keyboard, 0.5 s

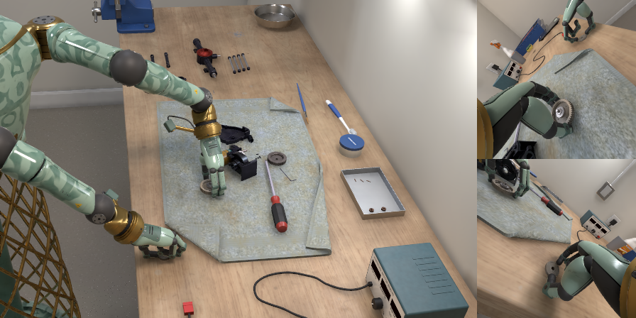R -104 911 842, 9 99 13, 100 -9 1, 12, tips 15 23 91, 15 57 91, 5 38 52. L -16 893 1056, 0 100 0, -45 0 89, 41, tips 12 -12 104, 19 -67 105, 5 -65 106. Camera 912, 3 61 79, 100 -5 0

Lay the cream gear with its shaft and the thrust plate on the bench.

R> f1 x1 thumb 0 -5 2 index 0 6 2 L> f1 x13 thumb -2 26 6 index 1 -14 2 middle 0 -13 3
